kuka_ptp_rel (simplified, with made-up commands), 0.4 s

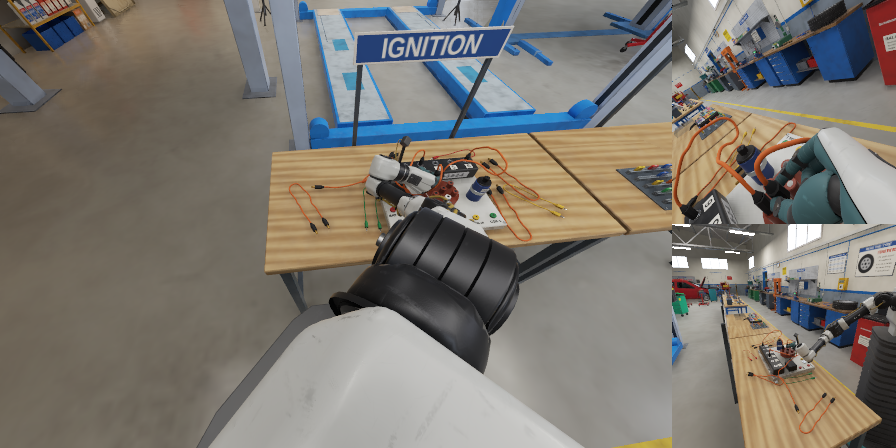R joints -2 49 56 -6 -106 -163, 120 -768 165, -24 -88 -40, -96 26 0, 3, tips 12 34 124, 17 58 126, 7 45 63, -10 43 56, -22 42 51. Torso joints 445. Base. Head -52 55. Camera 34 -64 736, 35 -45 -82, -79 -61 0

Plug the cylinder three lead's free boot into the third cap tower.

PTP_REL {A1 -5.53, A2 3.75, A3 7.31, A4 10.65, A5 0.24, A6 5.45}
GRIP(0.0)
